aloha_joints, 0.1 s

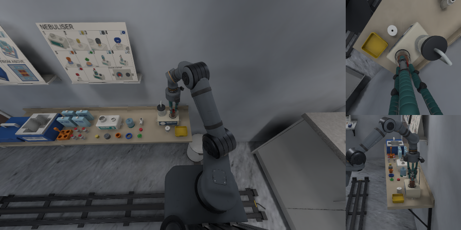R joints 10 -35 44 86 -16 58 -166, 601 149 154, 0 0 -100, 8 100 0, 30. Torso joints 814. Camera 15 167 841, 61 -2 -79, -3 -100 0
[0.180, -0.610, 0.768, 1.506, -0.273, 1.015, -2.898, 0.24, 0.814]

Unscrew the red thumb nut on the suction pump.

[0.158, -0.581, 0.759, 1.520, -0.270, 1.009, -2.558, 0.33, 0.814]
